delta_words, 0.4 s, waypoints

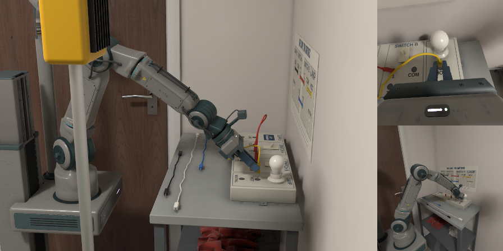R 199 534 1345, 71 70 -8, -11 0 -99, 11. Base. Camera 1482, 0 29 96, 100 0 0

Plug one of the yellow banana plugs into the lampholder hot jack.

R down 23 away 1 close 11 B500500500
